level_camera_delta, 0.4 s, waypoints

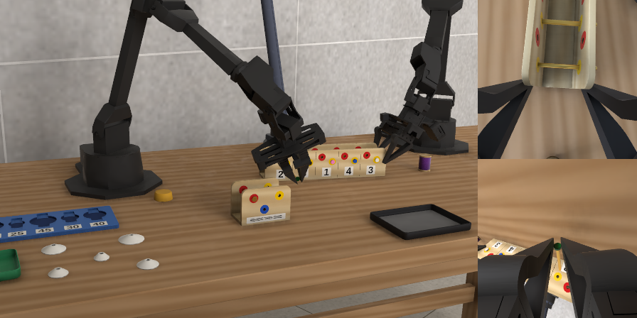R 129 362 1197, 26 85 47, -91 38 -17, 9. L 355 364 1384, -48 87 -11, -20 1 98, 60. Camera 404, 0 26 97, 100 -1 0

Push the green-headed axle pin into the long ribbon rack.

R507503510500499500491 L500500500500500500490
